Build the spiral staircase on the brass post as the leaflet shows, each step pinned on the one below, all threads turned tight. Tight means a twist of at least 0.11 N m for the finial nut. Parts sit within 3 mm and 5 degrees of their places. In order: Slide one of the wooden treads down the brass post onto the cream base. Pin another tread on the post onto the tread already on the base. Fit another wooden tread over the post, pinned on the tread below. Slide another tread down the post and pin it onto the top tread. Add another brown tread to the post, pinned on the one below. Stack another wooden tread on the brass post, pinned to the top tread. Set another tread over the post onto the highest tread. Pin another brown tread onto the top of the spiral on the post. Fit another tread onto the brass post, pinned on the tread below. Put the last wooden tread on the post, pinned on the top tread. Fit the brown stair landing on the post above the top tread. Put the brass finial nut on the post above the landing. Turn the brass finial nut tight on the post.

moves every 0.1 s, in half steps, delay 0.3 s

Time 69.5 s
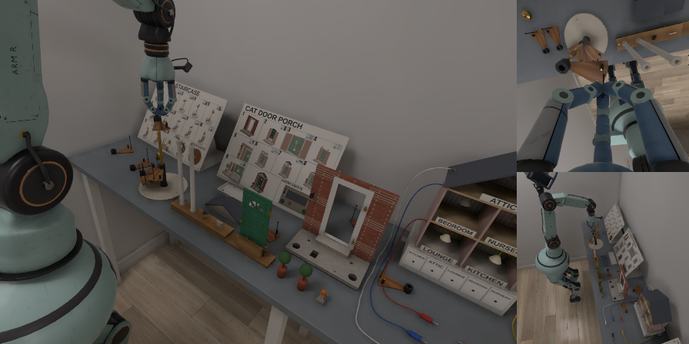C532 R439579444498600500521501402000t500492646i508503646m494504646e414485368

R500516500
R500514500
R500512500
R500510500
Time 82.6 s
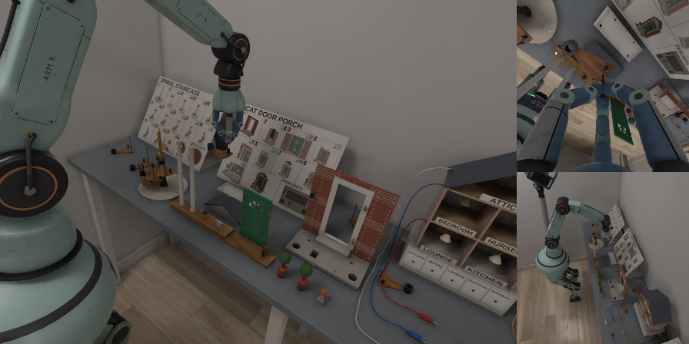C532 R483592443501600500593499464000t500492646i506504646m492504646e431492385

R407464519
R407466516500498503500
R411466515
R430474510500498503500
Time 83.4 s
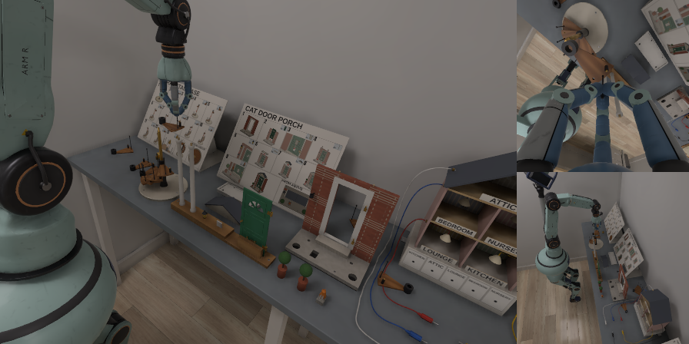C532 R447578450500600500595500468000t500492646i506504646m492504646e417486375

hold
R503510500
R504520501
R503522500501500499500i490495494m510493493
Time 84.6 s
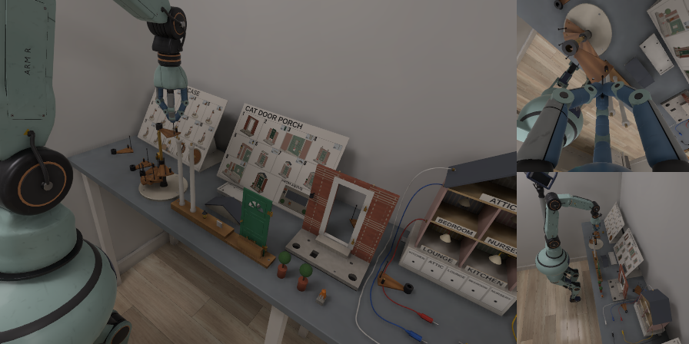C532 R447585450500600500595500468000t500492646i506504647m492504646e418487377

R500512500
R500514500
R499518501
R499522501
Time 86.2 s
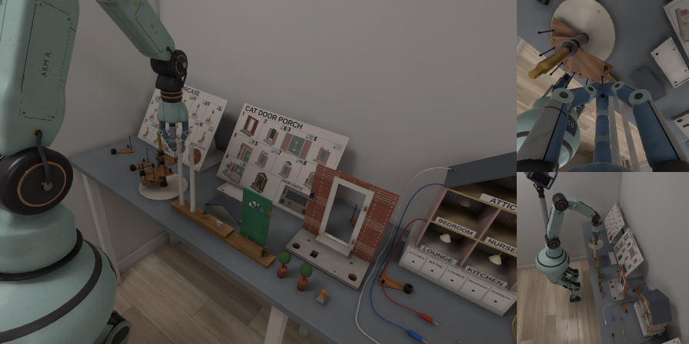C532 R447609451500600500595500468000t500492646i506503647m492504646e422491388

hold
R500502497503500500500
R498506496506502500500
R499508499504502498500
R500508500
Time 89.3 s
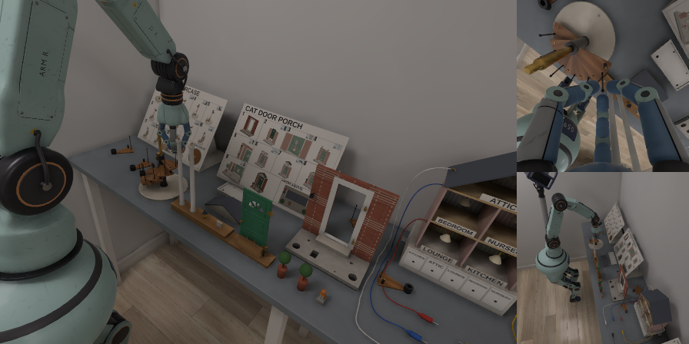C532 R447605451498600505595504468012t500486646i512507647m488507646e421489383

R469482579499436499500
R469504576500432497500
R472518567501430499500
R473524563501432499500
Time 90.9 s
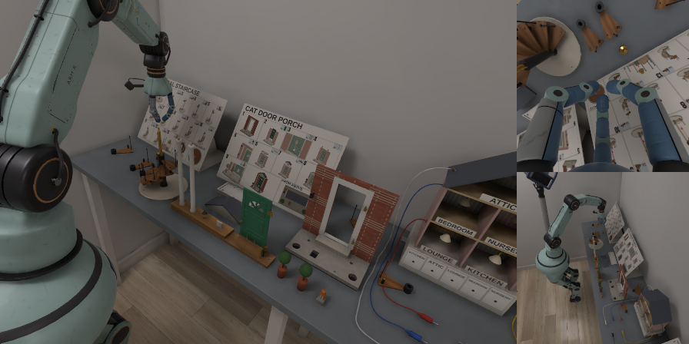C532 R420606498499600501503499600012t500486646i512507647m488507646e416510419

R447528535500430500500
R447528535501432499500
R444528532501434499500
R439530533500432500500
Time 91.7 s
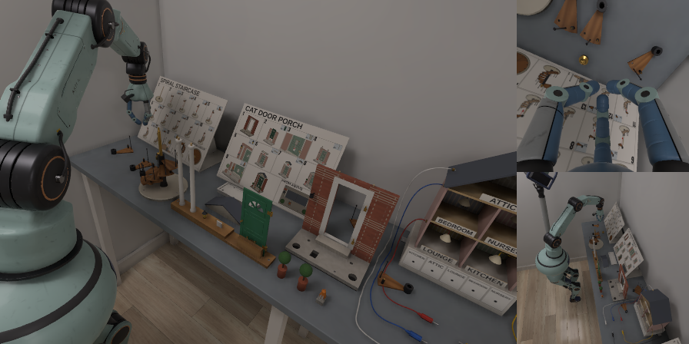C532 R397618514500600500416500554012t500486646i512507647m488507646e404527434

R450554527501460501500
R476550513500482500500
R493530504501494499500
hold
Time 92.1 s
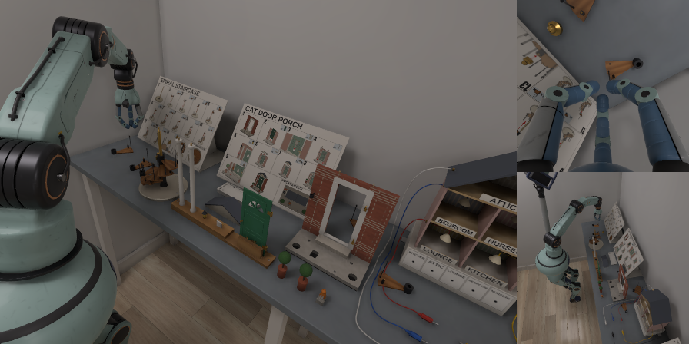C532 R382628522500600499401500511012t500486646i512507647m488507646e396541441

R500498500501500501500
R500500500
hold
hold
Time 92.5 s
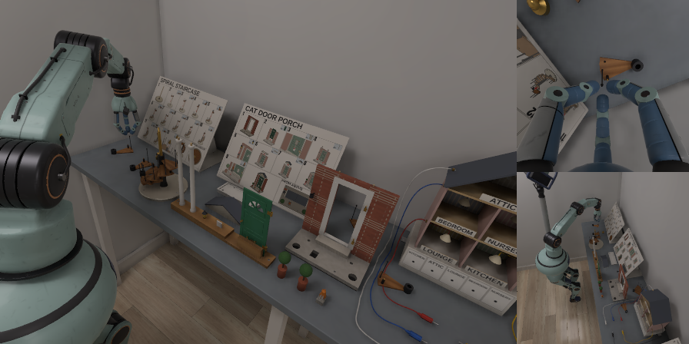C532 R380633523500600500400500506012t500486646i512507647m488507646e395544442

R502506504
R503512508
R503518506
R501522501
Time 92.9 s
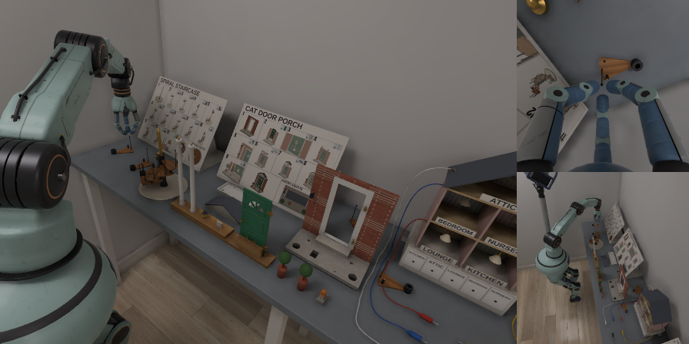C532 R380633523500600500400500506012t500486646i512507647m488507646e395544442

R500524500503500500500
R500522500
R500516500500500500500
R500512500
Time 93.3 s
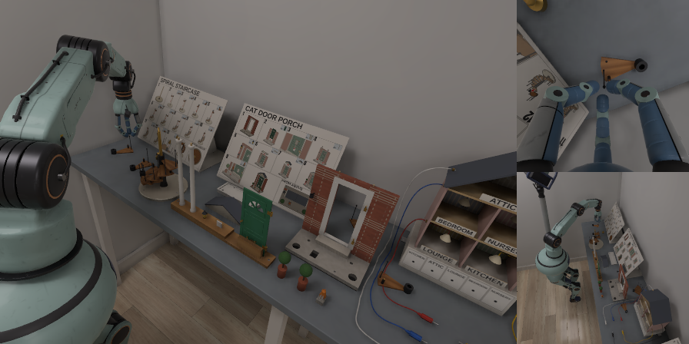C532 R380637524500600500400500506012t500486646i512507647m488507646e395547443

R499508501
hold
hold
Rt500504500i495497500m504498500
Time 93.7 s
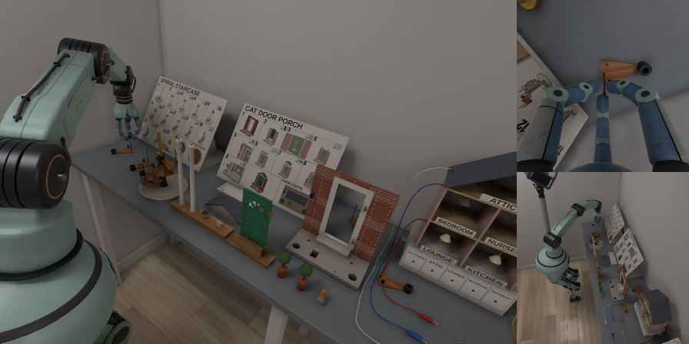C532 R380640524500600500400500506012t500486646i512507647m488507646e395549444

hold
Rt500505500
Rt500505500i495497499m504498500
Ri495497499m504498500
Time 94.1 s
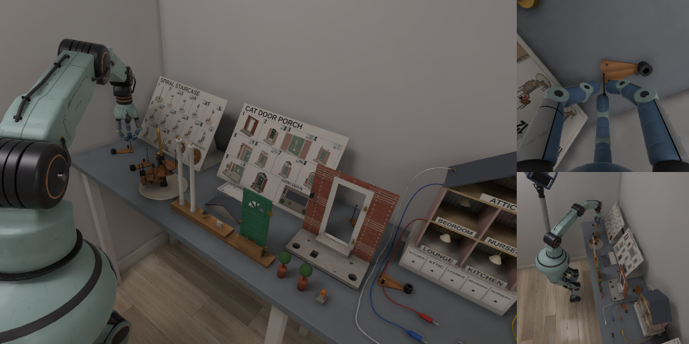C532 R380641524500600500400500506006t500489646i509505647m490506646e395549444

Rt500501499i497498498m502499499
Rt500504497i494496496m506497496
Rt500507495i490494493m510495493
Rt500509495i489494493m511494493
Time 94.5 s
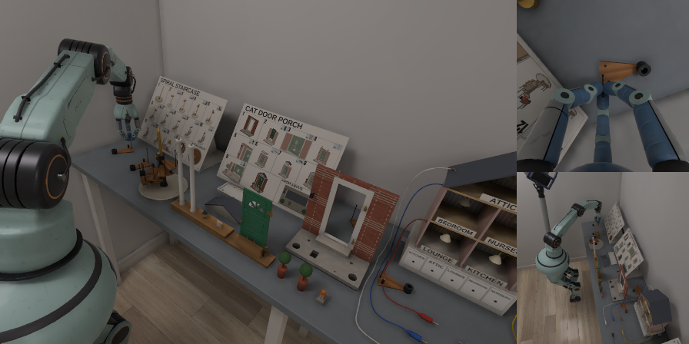C532 R380641524500600500400500506002t500491647i507504648m492505647e395549444

R501492499t500508496m510494494
R501482499
R500470500
R499460501
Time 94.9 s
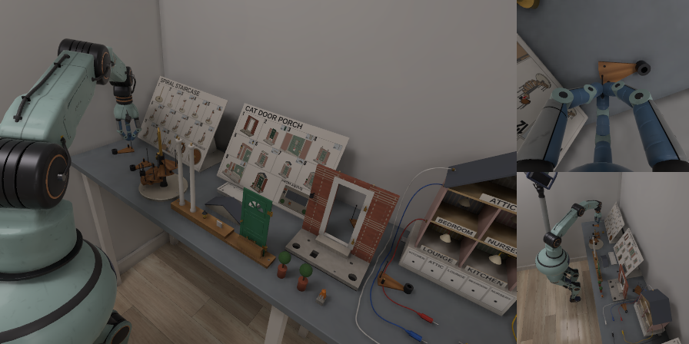C532 R380640524500600500400500506000t500492646i506504646m493504646e395549444

R499452501
R500450500
R501456499
R501470499
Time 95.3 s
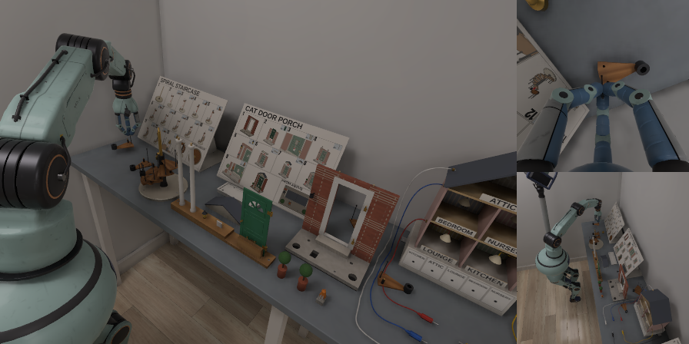C532 R380632524500600500400500506000t500492646i506504646m493504646e395545442

R500486500
hold
hold
hold
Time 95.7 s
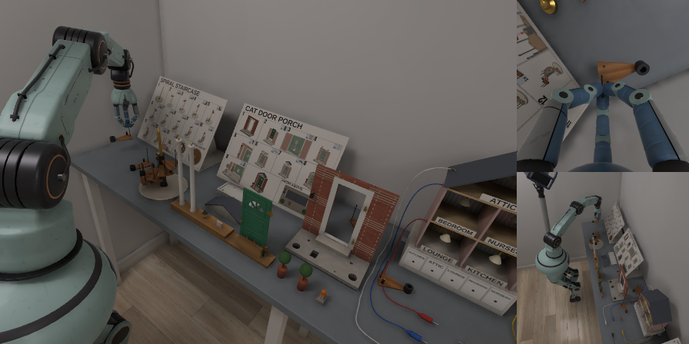C532 R380625524500600500400500506000t500492646i506504646m493504646e396542441

R514480494500504500500
R532460486500508500500
R553446476500512500500
R570446467500514500500
R581448464499518501500
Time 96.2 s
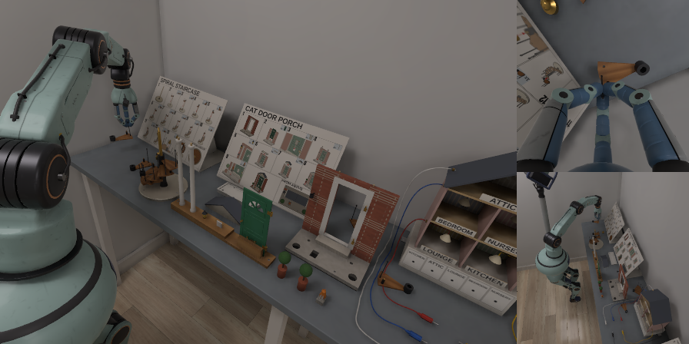C532 R382622523500600500400500508000t500492646i506504646m493504646e398538440

R583450463499520501500
R584452461497522500500
R584452458497522500500
R581452453499524499500
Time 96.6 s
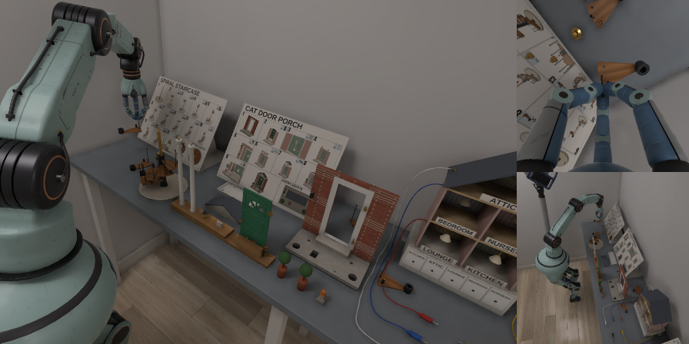C532 R398611516499600500402499519000t500492646i506504646m493504646e407524432

R577452449500524500500
R572452442499526501500
R568452438497526500500
R563452433497524500500
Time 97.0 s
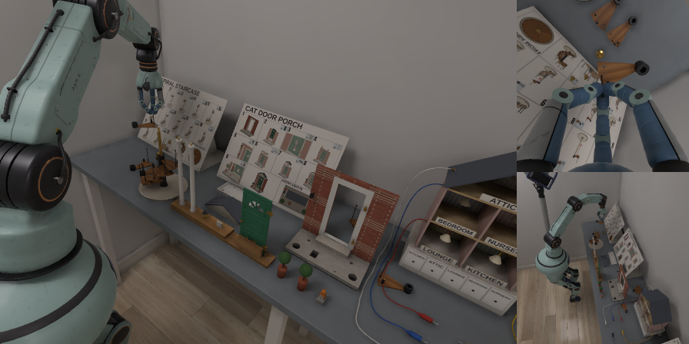C532 R416601507499600500407499536000t500492646i506504646m493504646e415513422

R558450428497524500500
R552452422499524499500
R546454420499522499500
R543454417499522501500
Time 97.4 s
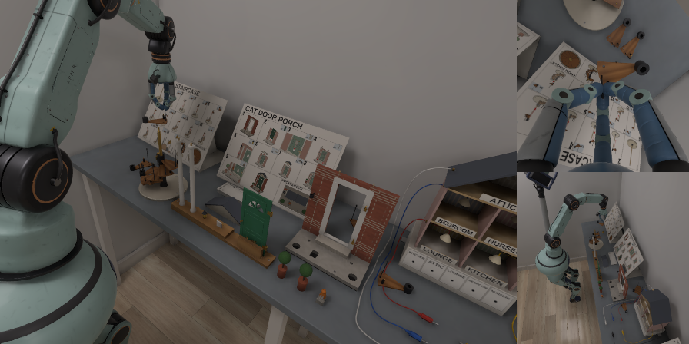C532 R430591493498600500415498553000t500492646i506504646m493504646e420502409

R542456416499520501500
R542462416497518500500
R539470418497516500500
R530490437497512500500
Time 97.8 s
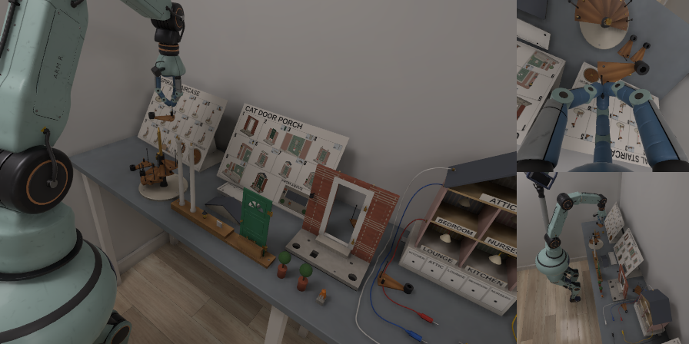C532 R440581476498600501425498567000t500492646i506504646m493504646e421493393

R520508458497508500500
R509512479
R503504494
hold
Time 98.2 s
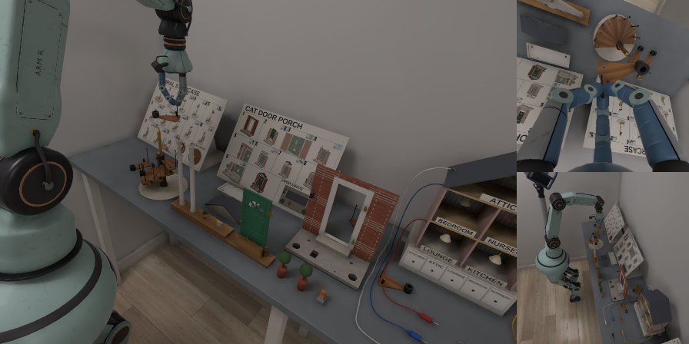C532 R448576460497600500433498574000t500492646i506504646m493504646e420489383

hold
R504510501
R507520501501500501500
R506522503
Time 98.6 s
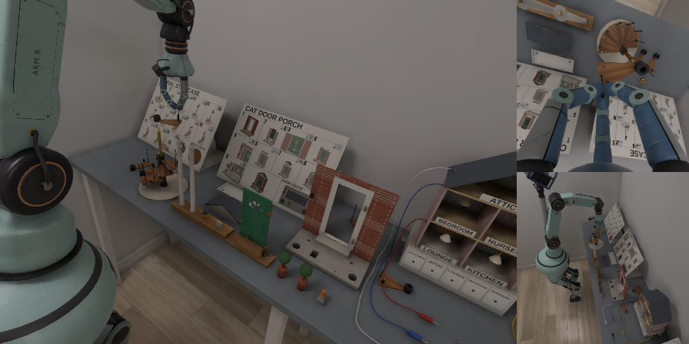C532 R449577458497600500434499575000t500492646i506504646m493504646e420489382

R501520501
R500518500
R500516500
R500514500
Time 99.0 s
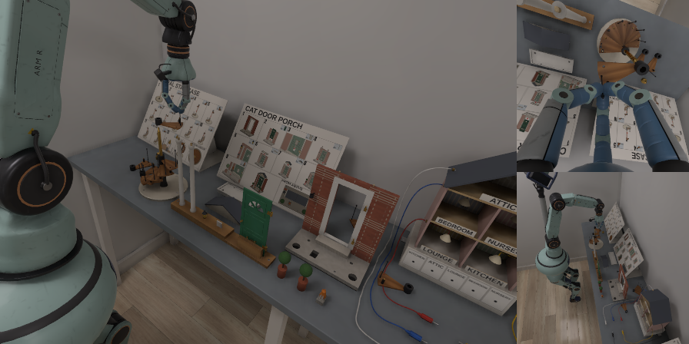C532 R450581459497600500434498575000t500492646i506504646m493504646e421489384

R500512500
R500510500
R500510500
R500510500
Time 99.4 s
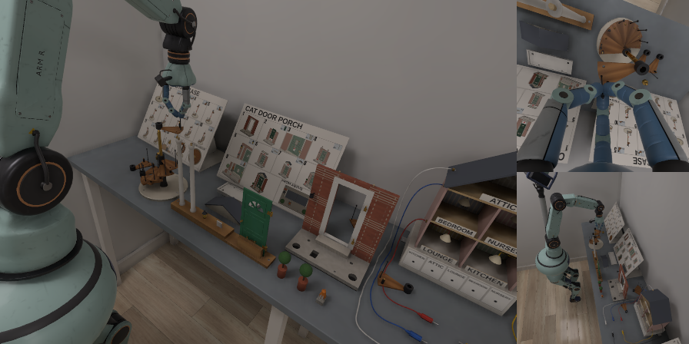C532 R450585459497600500434498575000t500492646i506504646m493504646e421490385

R500512500i490493494m509493494
R500516500
R497520500
R497526500
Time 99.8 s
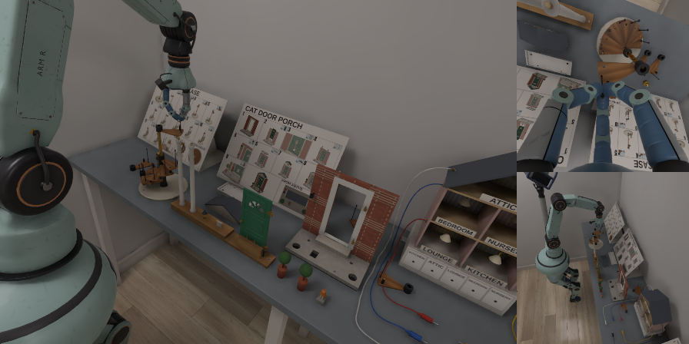C532 R450587459497600500434498575000t500492646i506504646m493504646e422490386

R499534501
R500544500
R500550500
R500548500
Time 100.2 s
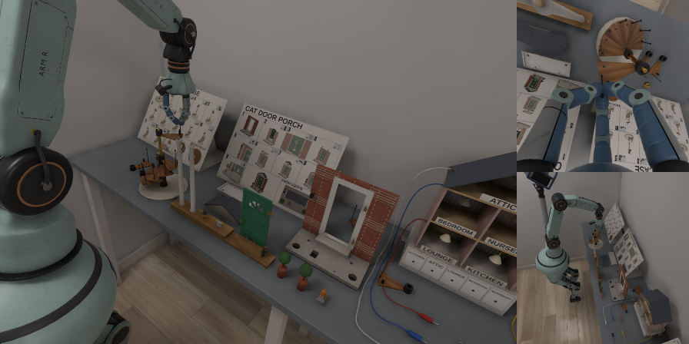C532 R449592459497600500434498575000t500492646i506503646m492504646e422491388

R500538500
R500526500
R499518499
R500510500
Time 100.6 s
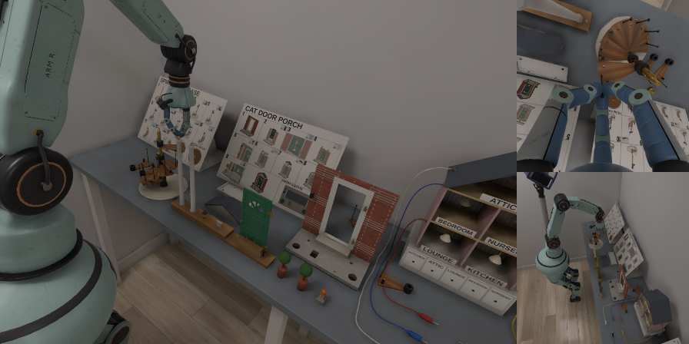C532 R449602459497600500434498575000t500492646i506503646m492504646e424493392

hold
hold
hold
R499500499501500499500
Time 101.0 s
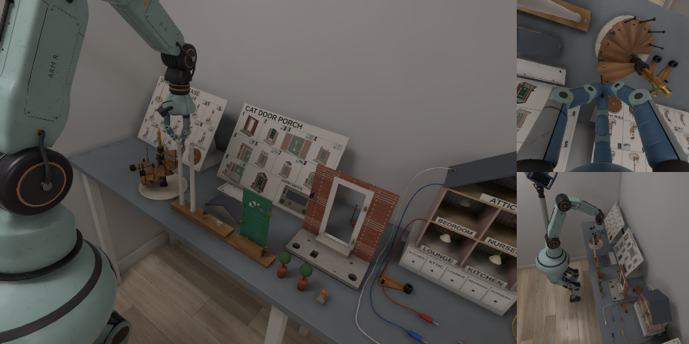C532 R449605459497600500434498575000t500492646i506503646m492504646e425494393

R499504499
R500506497
R501508499
R500508500
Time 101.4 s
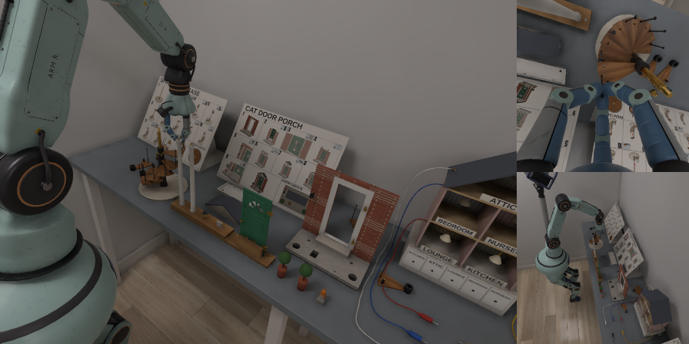C532 R449605459497600501434498575000t500492646i506503646m492504646e424493393

R500508500
R500508500
R500506500
R501506499500500503500
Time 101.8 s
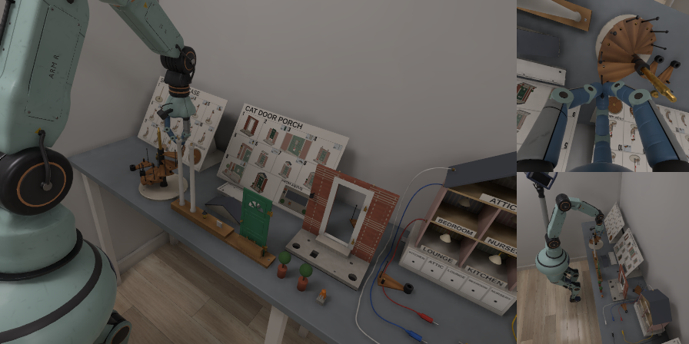C532 R449607459497600501434498575000t500492646i506503646m492504646e425494393

R503506500502500507500
hold
hold
hold
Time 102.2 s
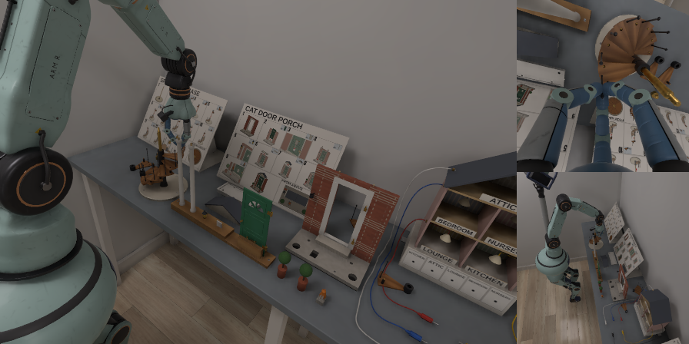C532 R449608458496600501434497575000t500491646i506503646m492503646e425494394

Rt500506497i493496496m507496496
Rt500502499i497499499m502499499
Rt500499500i501501500m499501500
R500500500t500497500i503502500m497501500
Rt500496500i504502500m496502500
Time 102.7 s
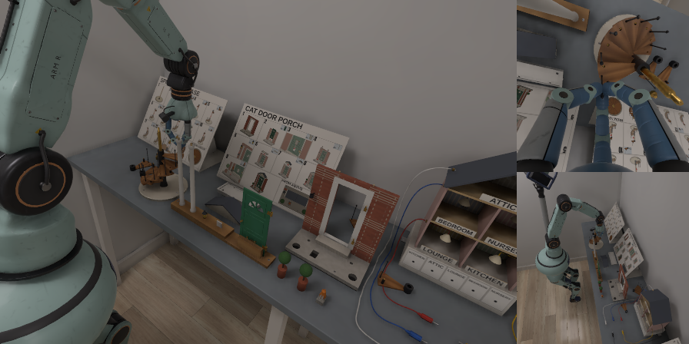C532 R450608459494600501434495575000t500491646i506503646m492504646e426495394

hold
Ri504502500m498501500
Rt500499500m499501500
Rt500499500
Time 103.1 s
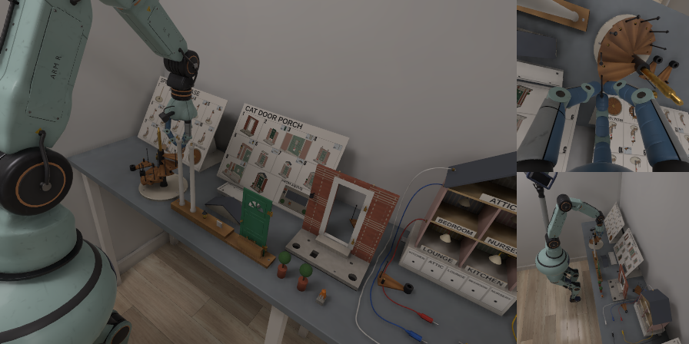C532 R450608459494600501434495575009t500487646i510505647m488506646e426495394

Ri501501500
hold
Rm500501500
hold
R500496500
R499472501
R496450510500498500500
R488454541500490500500
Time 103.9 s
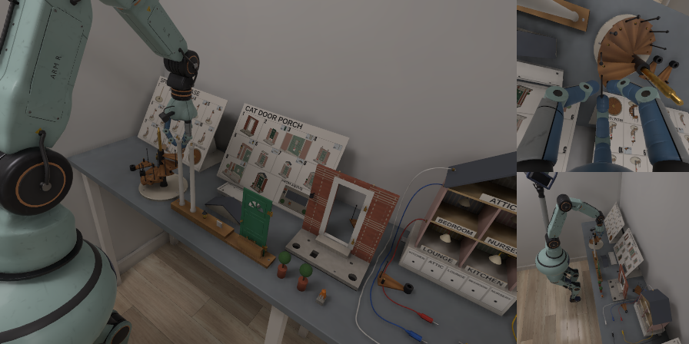C532 R450608459494600501434495575013t500486646i513507647m488507646e426495394

R479476577499480499500
R473510595500472497500
R467534598500470497500
R458546590501468499500
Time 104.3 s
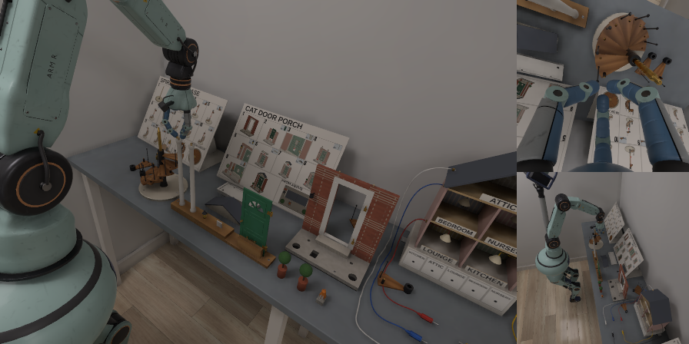C532 R448600464495600501430495571013t500486646i513507647m488507646e425495396

R445552581503466497500
R431554570503464497500
R419552556503464497500
R408552542503466497500
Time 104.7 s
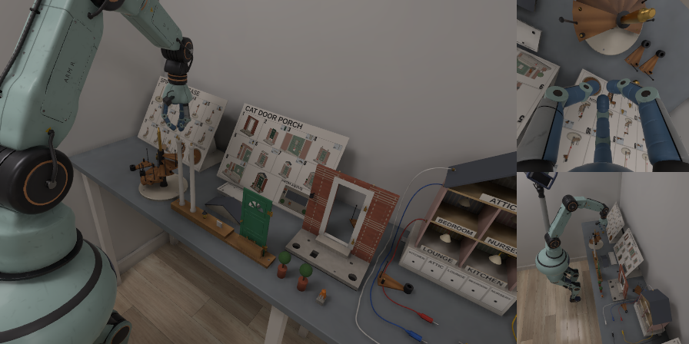C532 R441605482496600499417497556013t500486646i513507647m488507646e425503409

R406550529501468499500
R406554523501472499500
R416558519501478499500
R444558513501486499500
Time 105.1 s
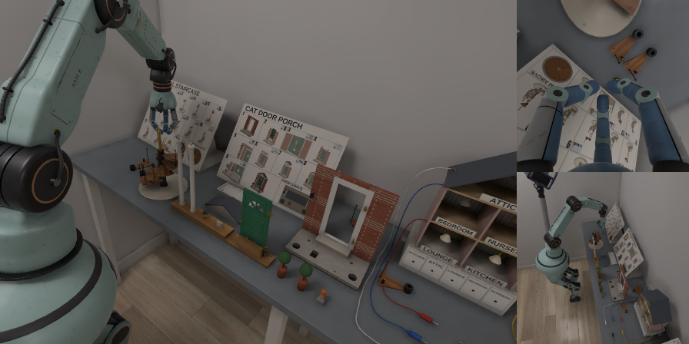C532 R421618495499600499405499530013t500486646i513507647m488507646e416513422

R473552505
R493530502
R500510500
R500500500
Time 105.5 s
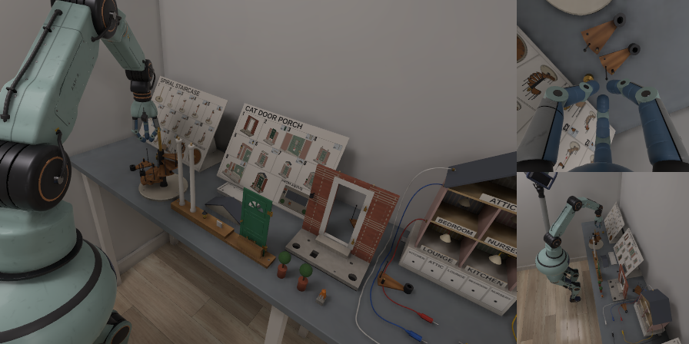C532 R406630499501600499401501516013t500486646i513507647m488507646e410519428

hold
R500500500
R501506501501498501500
R503514503
R501518501
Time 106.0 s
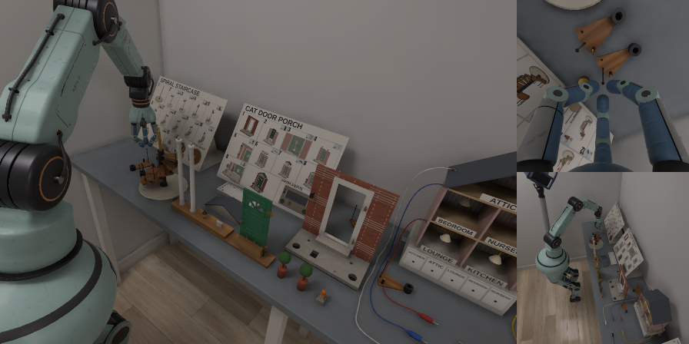C532 R406633499500600500401500516013t500486646i513507647m488507646e410520429

R499520501
R499524501
R500524500
R500518500
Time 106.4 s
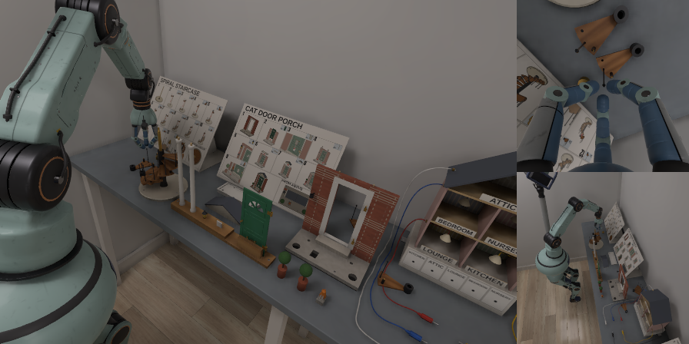C532 R406636499500600500401500515013t500486646i513507647m488507646e410522430

R500512500
R500508500
hold
hold
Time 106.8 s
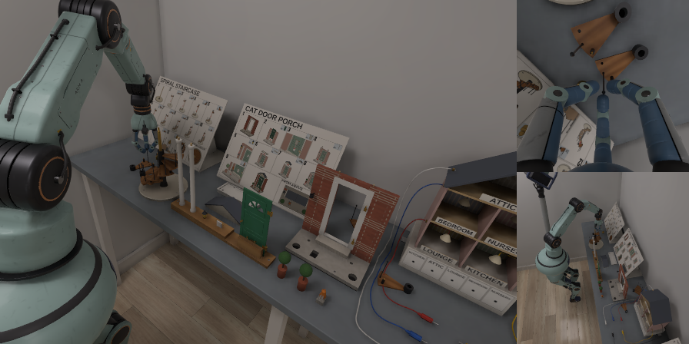C532 R406640499500600500401500515013t500486646i513507647m488507646e410524432

Rt500505500i496498500m503498500
hold
Rt500505500i495498500m504498500
Rt500505500i495497500m504498500
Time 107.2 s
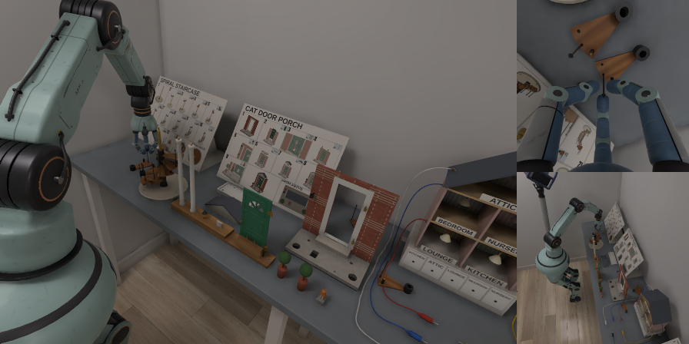C532 R406641499500600500401500515012t500487646i512507647m488507646e410524432

Rt500505500i495497500m504498500
Rt500501500i499499499m501500500
R500500500t500503498i495497496m505497497
Rt500506496i490494493m509495494
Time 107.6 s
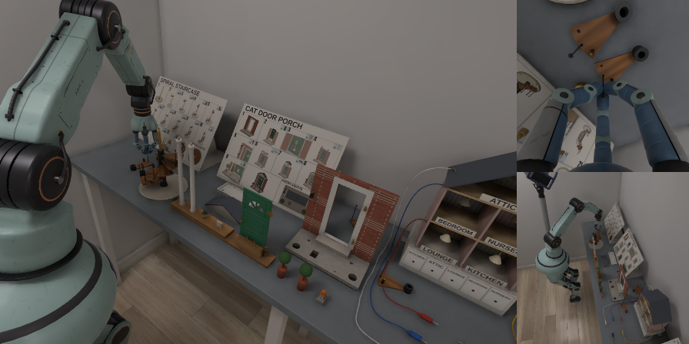C532 R406641499500600500401500515002t500492647i508505648m491505647e410524432

R500498500t500508495i488493493m511493493
R500492500i489494493
R500484500m510494494
R500472500
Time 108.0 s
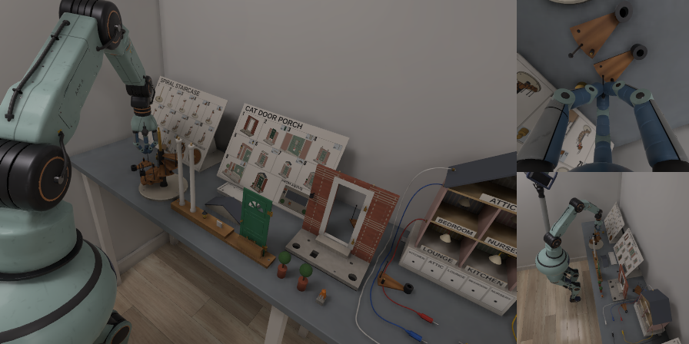C532 R406641499500600500401500515000t500493646i507504646m492505646e410524432

R500460500i490495494m510495494
R500450500
R500448500
R500458500
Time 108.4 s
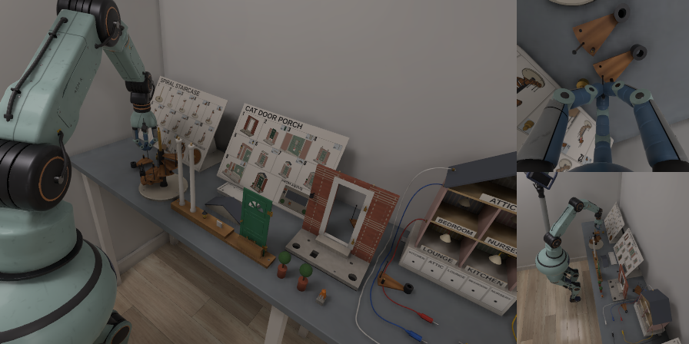C532 R406635499500600501401500515000t500493646i507504646m492504646e410521430

R500470500
R500484500
hold
hold
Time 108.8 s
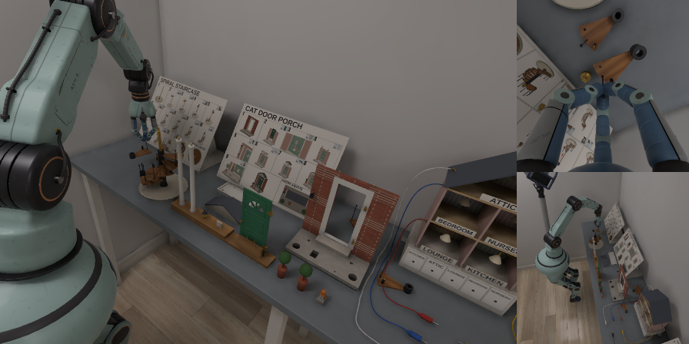C532 R406626499500600501401500515000t500493646i507504646m492504646e410517426

R504478498500504500500
R507450496500508500500
R517426485500514500500
R528416477499518501500
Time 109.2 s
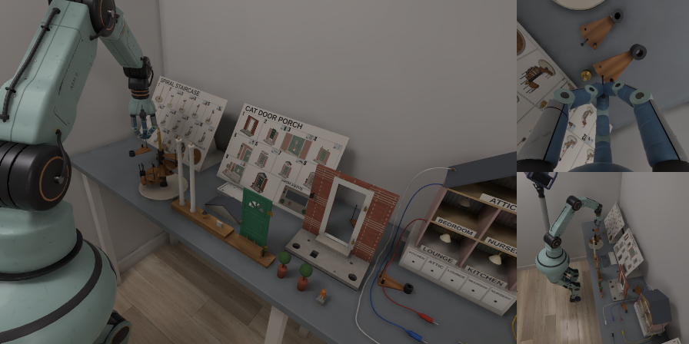C532 R406623499500600501401500516000t500493646i507504646m492504646e410516425

R540414469499522501500
R549420463499524501500
R557424458500526500500
R560430452500526500500
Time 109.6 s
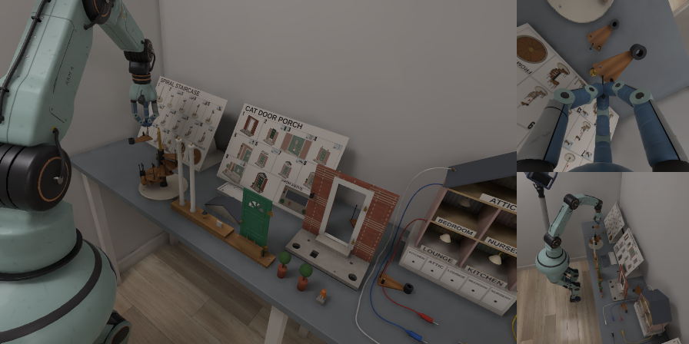C532 R412607495499600501404499528000t500493646i507504646m492504646e413507416

R564436450497528500500
R564442450497528500500i490496494
R565444449499526501500
R568446446499524501500
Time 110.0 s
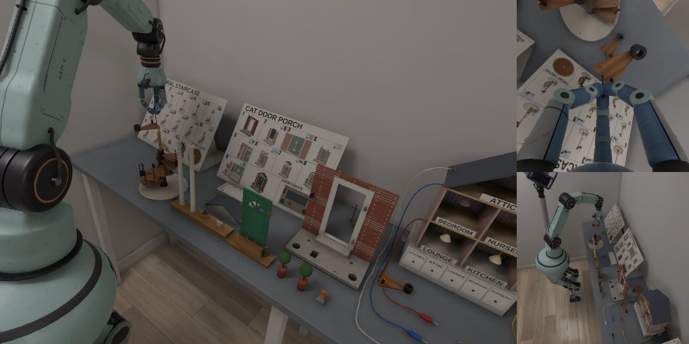C532 R425591485499600501412498547000t500493646i507504646m492504646e417498404

R568452446499522499500
R565460449499518499500
R551480461499514499500
R538500472497510500500
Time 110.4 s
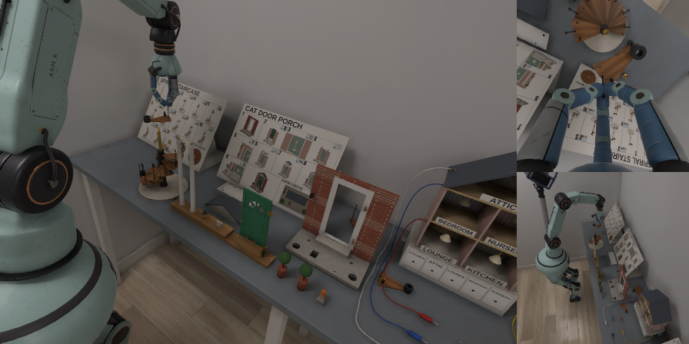C532 R439580474498600501422498562000t500493646i507504646m492504646e420493393

R519508485
hold
hold
hold
